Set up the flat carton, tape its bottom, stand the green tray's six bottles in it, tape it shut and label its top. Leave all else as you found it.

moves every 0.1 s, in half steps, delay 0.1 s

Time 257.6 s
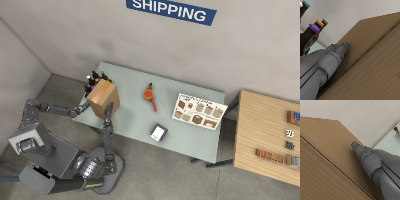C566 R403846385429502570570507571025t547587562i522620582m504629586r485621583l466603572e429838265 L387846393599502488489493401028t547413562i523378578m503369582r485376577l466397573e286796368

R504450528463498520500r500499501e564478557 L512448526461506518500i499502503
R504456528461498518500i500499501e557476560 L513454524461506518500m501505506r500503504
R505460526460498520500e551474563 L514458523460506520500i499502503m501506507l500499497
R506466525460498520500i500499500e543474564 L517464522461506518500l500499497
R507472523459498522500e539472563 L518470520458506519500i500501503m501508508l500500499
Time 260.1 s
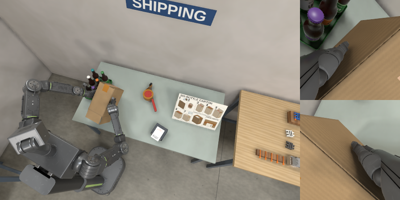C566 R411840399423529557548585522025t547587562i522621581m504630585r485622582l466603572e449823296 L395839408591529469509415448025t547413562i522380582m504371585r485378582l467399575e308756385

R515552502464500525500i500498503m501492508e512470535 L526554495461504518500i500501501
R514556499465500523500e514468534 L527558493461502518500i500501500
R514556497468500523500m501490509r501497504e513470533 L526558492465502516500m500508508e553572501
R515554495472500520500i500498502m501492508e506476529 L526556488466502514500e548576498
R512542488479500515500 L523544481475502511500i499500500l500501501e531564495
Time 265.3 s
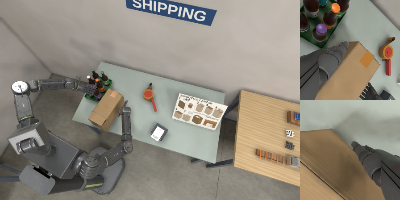C566 R426862391417531547530595489024t547587562i523620582m504627589r485621582l466603572e457818297 L390817409589530466510414450025t547413562i522379581m504371586r486381585l467400576e291754379

hold
hold
hold
B503499499
B513495496
Lr500500499l500501500 B526490492
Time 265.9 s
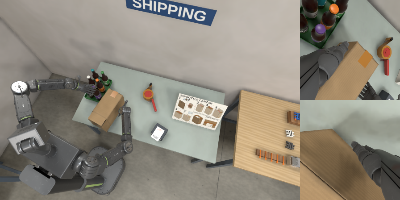C566 R426861391418531547530595489024t547587562i523620582m504627589r485621582l466603572e457818297 L390816409590529466508414449025t547413562i522379581m504371586r486380585l467398574e291754379

B536486489
Ll500498497 B539485488
Lr499497496 B534486490
B523490493
hold
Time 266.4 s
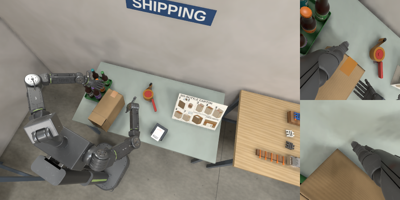C566 R445863402419531550529595488024t547587562i523620582m504627589r485621582l466603572e471818305 L410817421588529463507414450025t547413562i522379581m504371586r486382587l467399575e308754393

hold
Lr500497496
hold
hold
hold
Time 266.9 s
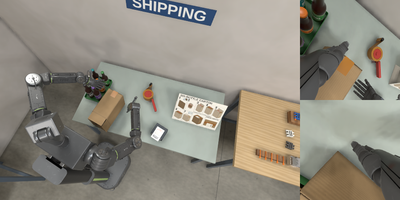C566 R445861401420531550530595488024t547587562i523620582m504627589r485621582l466603572e473818306 L410815420588529463506414449025t547413562i522379581m504371586r485381586l467398574e310754395

hold
Ll500501500
hold
Ll499498497
Ll499497496
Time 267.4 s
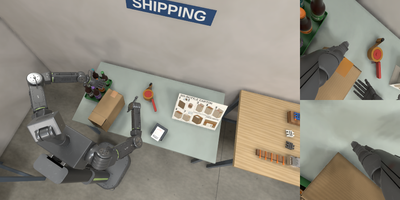C566 R446862402419531550529595488024t547587562i523620582m504627589r485621582l466603572e473818306 L411816421588529463506414449025t547413562i522379581m504371586r485381585l467400575e310754395

hold
hold
hold
R494502494508500498500 L495486497510504499500
R487506490516500496500 L489472498523506497500
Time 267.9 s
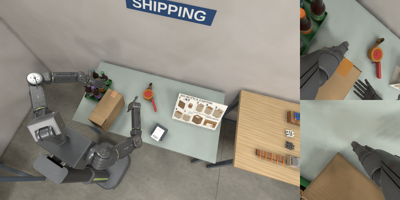C566 R446862402419531550529595488024t547587562i523620582m504627589r485621582l466603572e473818306 L411816421588529463506414449025t547413562i522379581m504371586r485381585l467399575e311754395

R479512485528498491500 L481454500539512493500e464496483
R473516479538498488500 L473442498551516489500e450496475
R469518474543498486500 L468438495559520487500l500498497e433512467
R467520473547498484500 L463440492564522483500e429522462
R468520471548498482500 L459450487562522479500e425528457
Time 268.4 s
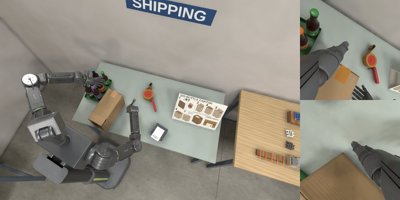C566 R443864400420527554533594502024t547587562i523620582m504627589r485621582l466603572e472823298 L408810421587533463500426433025t547413562i522379581m504371586r485381585l467399574e303753391

R468520471548498482500 L454466479560522473500
R469520470546498481500 L452486471555520470500
R472520469547500479500 L451508466548518466500
R471520466546500478500 L456526464538512467500
R471520466546500478500 L461540465527508467500
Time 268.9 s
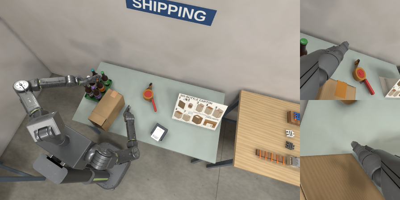C566 R437867395422519560544585530024t547587562i523620582m504627589r485621582l466603572e468828286 L400802419587535465481459411025t547413562i522379581m504371586r485381585l467399574e290759382

R471518466546500478500 L460564457519502465500e478538475
R471518466545500476500 L458586449515500460500e489546487
R471518466545500476500 L457608444510496460500e502558497
R470518465545502476500 L457620444506492459500l500501500
R470518465543502475500 L459632445502488462500
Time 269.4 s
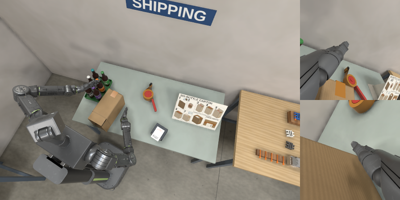C566 R432871389424511565556562555024t547587562i523620582m504627589r485621582l466603572e462833276 L391815410593518467470483406025t547413562i522379581m504371586r485380585l467398574e285766378

R468518464542502476500 L461642444501484463500l499498497e552592526
R468518464541502475500 L466654444499480467500r500500499
R464518462543502475500 L469664444500478469500
R463518461542504474500 L475668445501476475500r500500499e574652486
R458518461543504472500 L480668444504478481500r500496496e565658458
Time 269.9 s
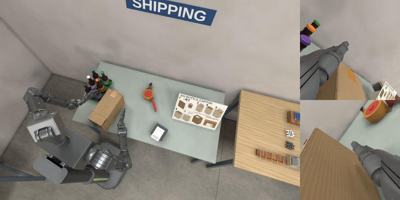C566 R426874384426506567564537567024t547587562i523620582m504627589r485621582l466603572e454836271 L385838402597497475475490404025t547413562i522379581m504371586r485381586l467399574e295784382

R456518460543506472500 L490668447512482491500e557660429
R454518460540506473500 L499662451518488501500e554650414
R458516465535506477500 L508632463523496512500r500500499e546616423
R465512472527506482500 L514592476523502516500r500500499l500501500e534574443
R476508481517504487500 L513552487517504515500l500498498e519538469
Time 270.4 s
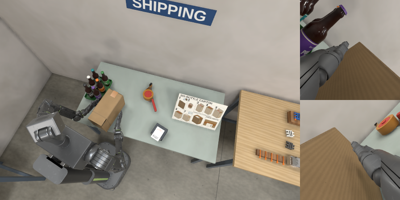C566 R418878376429500571571503571024t547587562i523620582m504627589r485621582l466603572e445838270 L382872392598490485484500401025t547413562i522379581m504371586r486380584l467398574e307812372

Lr499500500
Lr499497496
Ll500500499
Ll500500499
hold
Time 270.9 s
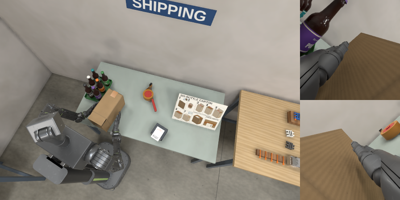C566 R415879374431498572572493569024t547587562i523620582m504627589r485621582l466603572e441838270 L384879391598497482482507402025t547413562i522379581m504371586r485381586l467397572e309817368

R499498497 L504498498l500499499
R491498499500502500500 L515498490502502501500
R480498502500504500500 L526498483502504501500
R470498508 L535498477
R468500511 L535500477
